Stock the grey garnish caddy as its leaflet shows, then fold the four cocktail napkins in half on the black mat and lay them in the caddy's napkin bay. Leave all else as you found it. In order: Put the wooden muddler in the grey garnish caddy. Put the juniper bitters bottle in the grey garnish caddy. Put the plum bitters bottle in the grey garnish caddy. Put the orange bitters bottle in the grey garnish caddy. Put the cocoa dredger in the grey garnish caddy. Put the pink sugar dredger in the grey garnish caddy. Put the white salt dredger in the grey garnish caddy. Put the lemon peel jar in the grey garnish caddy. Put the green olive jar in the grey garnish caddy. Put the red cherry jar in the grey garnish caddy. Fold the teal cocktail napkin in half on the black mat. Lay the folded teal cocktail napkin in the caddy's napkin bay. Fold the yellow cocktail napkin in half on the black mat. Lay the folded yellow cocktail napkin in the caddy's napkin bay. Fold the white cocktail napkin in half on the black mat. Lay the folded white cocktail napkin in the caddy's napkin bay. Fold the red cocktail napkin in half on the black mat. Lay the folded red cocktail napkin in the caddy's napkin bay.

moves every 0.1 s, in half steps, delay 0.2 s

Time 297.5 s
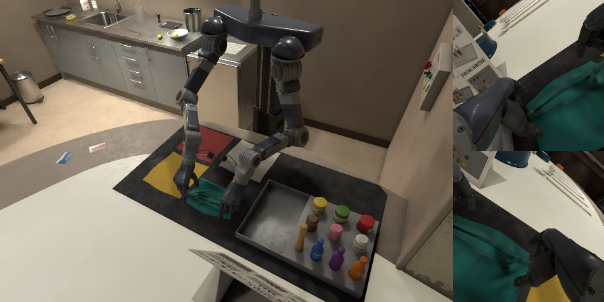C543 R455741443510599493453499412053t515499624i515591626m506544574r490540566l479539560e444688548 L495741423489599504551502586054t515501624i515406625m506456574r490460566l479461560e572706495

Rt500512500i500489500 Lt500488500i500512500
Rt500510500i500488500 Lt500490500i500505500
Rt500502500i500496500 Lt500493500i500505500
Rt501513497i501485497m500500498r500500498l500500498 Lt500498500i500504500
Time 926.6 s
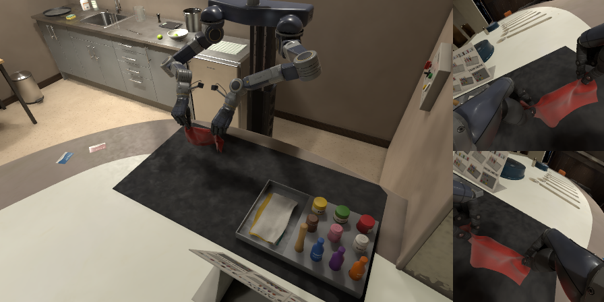C543 R449707514523597487459498409000t515539626i516552626m506545562r490543556l478542551e415677618 L482707501477597509543502590000t517462623i521449625m506455563r490457556l478458551e577629507

B544548513
B546550513
B546550514
B545549514
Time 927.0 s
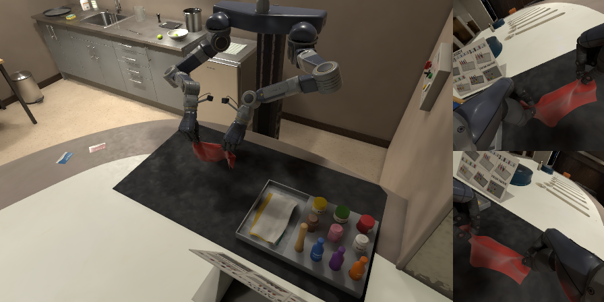C543 R463707485523597488463497407000t515539626i517552626m506545562r490543556l478542551e424677589 L497707473476597508540502592000t517462623i521449625m506455563r490457556l478458551e590629484

R504498503 B543546513
B540543512
B536539511
B531534509
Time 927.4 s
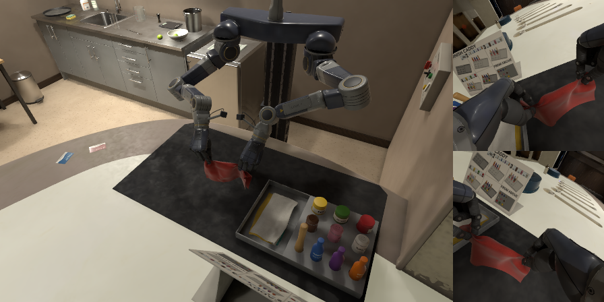C543 R479707455523597489467498406000t515539626i517552626m506545562r490543556l478542551e435678557 L513708444476597508536502593000t517462623i521449625m506455563r490457556l478458551e605629459

B526528507
B520522506
B514515504
B507507502
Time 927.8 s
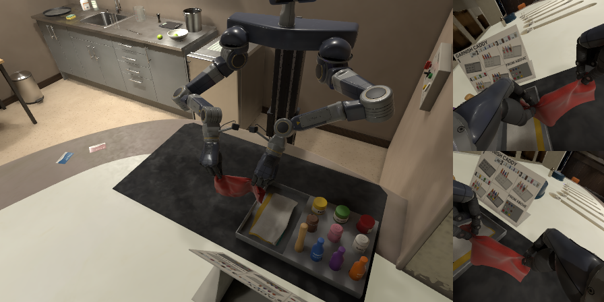C543 R490707434524597490470498405000t515539626i517552626m506545562r490543556l478542551e446678531 L525708424476597507533502594000t517462623i521449625m506455563r490457556l478458551e619629439

hold
hold
hold
hold
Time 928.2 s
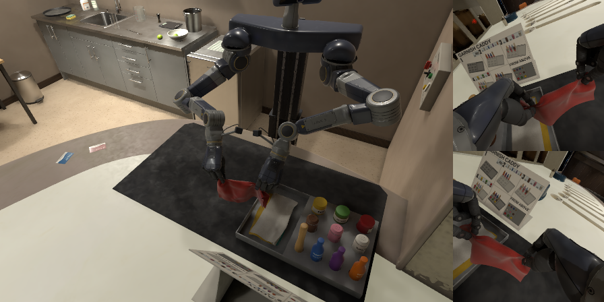C543 R492707432524597490470498405000t515539626i517552626m506545562r490543556l478542551e447678529 L526707422476597507533502594000t517462623i521449625m506455563r490457556l478458551e620629437

hold
hold
hold
hold
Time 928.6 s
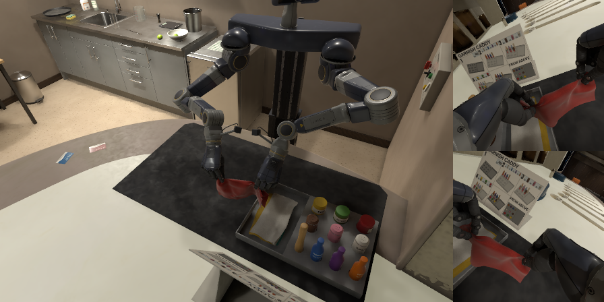C543 R491707432524597490470498405000t515539626i517552626m506545562r490543556l478542551e447678529 L526707422476597507533502594000t517462623i521449625m506455563r490457556l478458551e620629437

hold
hold
hold
hold
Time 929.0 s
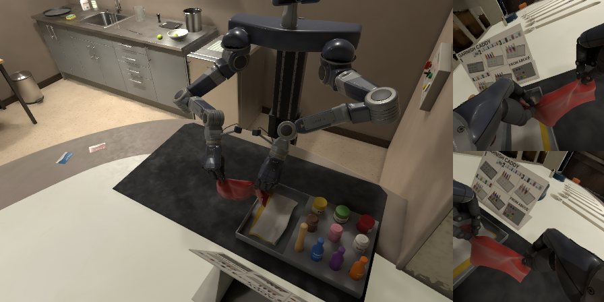C543 R491707432524597490470497405000t515539626i517552626m506545562r490543556l478542551e447678529 L526707422476597507533502594000t517462623i521449625m506455563r490457556l478458551e620629437

hold
hold
hold
hold
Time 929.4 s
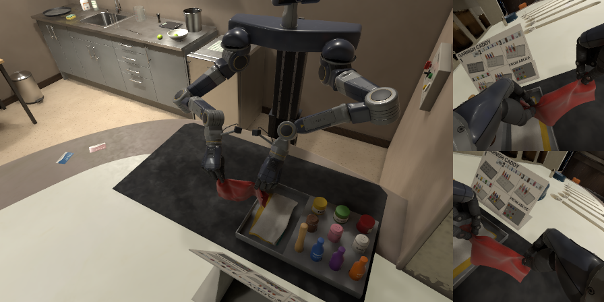C543 R491707432524597490470498405000t515539626i517552626m506545562r490543556l478542551e447678529 L526707422476597507533502594000t517462623i521449625m506455563r490457556l478458551e620629437

hold
hold
hold
R500498500500498500500 L501500504500498500500
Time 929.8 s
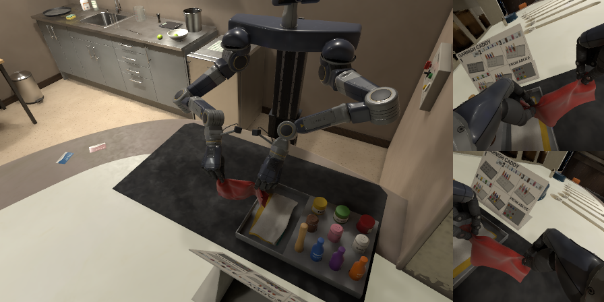C543 R491707432524597490470498405000t515539626i517552626m506545562r490543556l478542551e447678529 L526707422476597507533502594000t517462623i521449625m506455563r490457556l478458551e620629437

R500498498500496500500 L503500507500496500500
R501498496500494500500 L504498511500494500500
R499500494500490502500 L503498515498490500500
R500500490500488502500 L503498519498488498500
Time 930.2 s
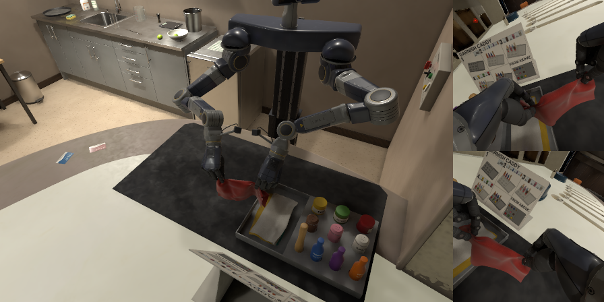C543 R491707432524597491472498404000t515539626i517552626m506545562r490543556l478542551e447677528 L526708423476597506531502595000t517462623i521449625m506455563r490457556l478458551e620629437

R500498488500486502500 L502498521500486498500
R501498486502484502500 L501498525500484498500
R501498486502484502500 L503500525498482498500
R503500486500482502500 L501500525498482498500
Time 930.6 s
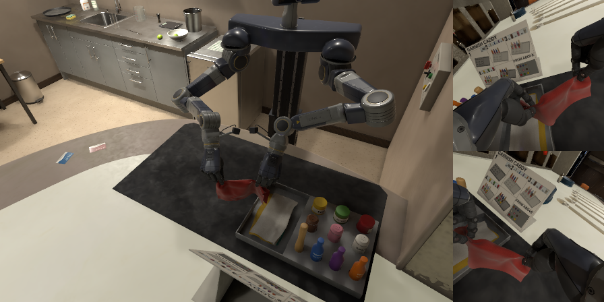C543 R491707429523597494483498401000t514540626i517552626m506545562r490543556l478542551e446674526 L527707427476597503520502598000t516462623i521449625m506455563r490457556l478458551e616631436

R505498487500482502500 L499498526500482498500e466504496
R505498487500482502500 L499498526500482498500e462502497
R507498487500484502500 L498500524498482498500t501484494
R506500489499484504500 L496500524499484496500
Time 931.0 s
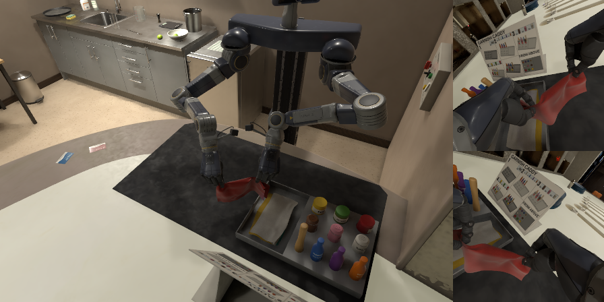C543 R491707426522597497495498400000t514540626i516552626m506545562r490543556l478542551e445672523 L527707431477597500508502600000t516462623i521449625m506455563r490457556l478458551e612632435

R506500491499484504500 L493500525501484496500
R508502491499482504500e499486484 L493502527501482496500
R507502493499482504500 L491504529501482494500
R507504493499482506500 L489504528501482494500
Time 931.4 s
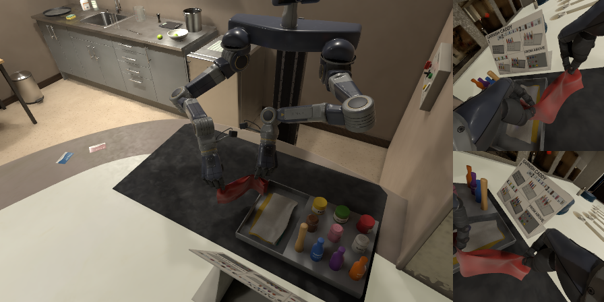C543 R492708423520598500509498400000t514540626i517552626m506545562r490543556l478542551e446669519 L525708437480598497493502600000t516462623i521449625m506455563r490457556l478458551e601635435

R509506494499482506500 L487506526501482494500
R509506494499484506500 L488508522501484494500
R509506494497486506500 L488508518501484494500e453508510
R514508492497484506500 L491510517501484494500
